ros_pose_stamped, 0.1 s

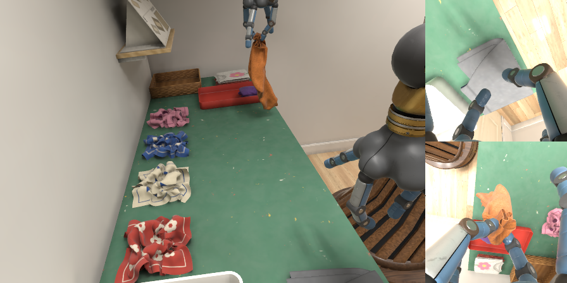R 543 -249 391, 0 0 -100, 83 -56 0, 2, tips 0 -6 178, 116 0 177, 2 16 177, -116 0 177. L 502 555 238, 0 0 -100, -97 -24 0, 35, tips 0 27 179, 146 0 157, 0 -27 179, -146 0 158. Base. Camera 788 893 644, -1 -85 -52, -99 7 -10
right_pose: {position: {x: 0.5432, y: -0.2489, z: 0.3914}, orientation: {x: -0.884, y: -0.467, z: 0.000, w: 0.001}}
right_gripper: {position: 0.0021}
right_thumb: {thumb_x: 0.0000, thumb_y: -0.0057, thumb_z: 0.1779}
right_index: {index_x: 0.1158, index_y: -0.0001, index_z: 0.1767}
right_middle: {middle_x: 0.0024, middle_y: 0.0160, middle_z: 0.1772}
right_ring: {ring_x: -0.1160, ring_y: 0.0000, ring_z: 0.1771}
left_pose: {position: {x: 0.5021, y: 0.5550, z: 0.2384}, orientation: {x: 0.789, y: -0.615, z: 0.000, w: 0.000}}
left_gripper: {position: 0.0348}
left_thumb: {thumb_x: 0.0000, thumb_y: 0.0273, thumb_z: 0.1787}
left_index: {index_x: 0.1462, index_y: 0.0000, index_z: 0.1574}
left_middle: {middle_x: -0.0001, middle_y: -0.0270, middle_z: 0.1786}
left_ring: {ring_x: -0.1458, ring_y: 0.0002, ring_z: 0.1576}
base: {forward: 0.0000, left: 0.0000, turn_left: 0.000}

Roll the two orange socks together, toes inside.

right_pose: {position: {x: 0.5466, y: -0.2615, z: 0.3878}, orientation: {x: -0.909, y: -0.416, z: 0.001, w: 0.001}}
right_gripper: {position: 0.0000}
right_thumb: {thumb_x: 0.0000, thumb_y: 0.0129, thumb_z: 0.1653}
right_index: {index_x: 0.1154, index_y: -0.0001, index_z: 0.1771}
right_middle: {middle_x: 0.0001, middle_y: -0.0105, middle_z: 0.1599}
right_ring: {ring_x: -0.1157, ring_y: 0.0000, ring_z: 0.1772}
left_pose: {position: {x: 0.5023, y: 0.5552, z: 0.2382}, orientation: {x: 0.789, y: -0.615, z: 0.000, w: 0.000}}
left_gripper: {position: 0.0349}
left_thumb: {thumb_x: 0.0000, thumb_y: 0.0275, thumb_z: 0.1785}
left_index: {index_x: 0.1459, index_y: 0.0000, index_z: 0.1575}
left_middle: {middle_x: -0.0004, middle_y: -0.0271, middle_z: 0.1788}
left_ring: {ring_x: -0.1455, ring_y: 0.0002, ring_z: 0.1576}
base: {forward: 0.0001, left: 0.0002, turn_left: 0.000}
